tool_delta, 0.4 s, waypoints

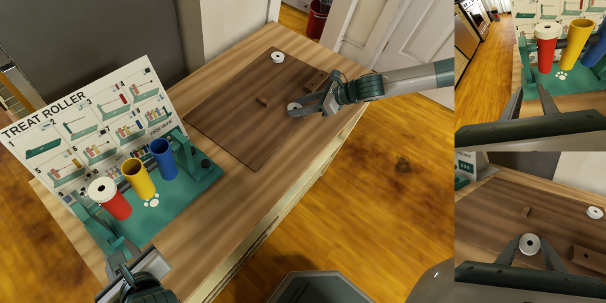R 252 734 665, -64 69 34, 47 0 88, 56. L -243 635 134, -53 67 51, 69 0 72, 40. Base. Camera 1623, 0 84 54, 100 0 0

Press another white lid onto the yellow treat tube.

R505499496500500499490 L500500500499500501500 B500500500
